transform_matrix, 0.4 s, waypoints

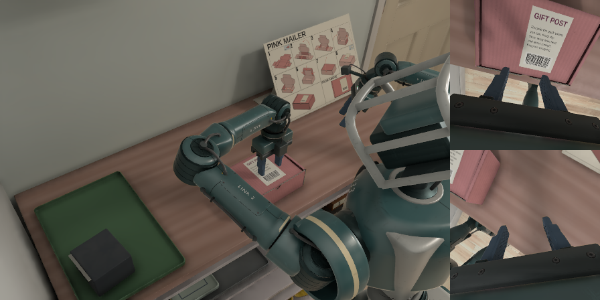R 446 -286 162, 24 34 -91, 70 -71 -8, 60. L 422 30 140, 2 -1 -100, 5 -100 1, 54. Base. Camera -245 635 1021, 61 -41 -68, -56 -83 0
right matrix: 0.669 0.704 0.240 0.446 0.622 -0.707 0.337 -0.286 0.406 -0.076 -0.911 0.162; gripper: 0.060
left matrix: 0.998 0.055 0.016 0.422 0.055 -0.998 -0.009 0.030 0.015 0.010 -1.000 0.140; gripper: 0.054
base: 0.000 0.000 0.000

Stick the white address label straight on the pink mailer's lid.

right matrix: 0.669 0.703 0.240 0.446 0.623 -0.707 0.336 -0.286 0.406 -0.076 -0.911 0.162
left matrix: 0.998 0.055 0.013 0.414 0.056 -0.998 -0.009 0.087 0.012 0.010 -1.000 0.197; gripper: 0.077
